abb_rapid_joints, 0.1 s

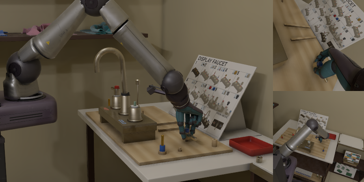R joints 51 51 10 87 49 35 -107, 530 -310 39, 3 -3 -100, 94 34 2, 16, tips 16 31 124, 24 62 125, 7 63 125, -10 43 56, -22 41 51. Torso joints 712. Base. Camera -380 -1370 479, 54 82 -20, 84 -55 0
MoveAbsJ [51.5,50.6,10.0,87.0,49.5,34.9,-106.7], vmax, fine, tool0;
g_MoveTo 16.4;
Set_thumb [15.6,30.8,124.0];
Set_index [24.1,61.7,124.8];
Set_middle [6.7,62.8,125.2];
Set_ring [-10.0,43.1,55.9];
Set_little [-21.8,41.3,50.8];
Set_torso [711.9];
Set_base [0.0,0.0,0.0];

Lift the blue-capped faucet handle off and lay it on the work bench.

MoveAbsJ [51.7,51.4,10.4,86.8,49.7,34.2,-107.4], vmax, fine, tool0;
g_MoveTo 1.5;
Set_thumb [17.6,56.6,114.1];
Set_index [21.9,50.0,120.9];
Set_middle [5.9,48.9,119.3];
Set_ring [-10.2,43.4,55.7];
Set_little [-21.2,40.9,51.5];
Set_base [-0.1,0.1,0.0];
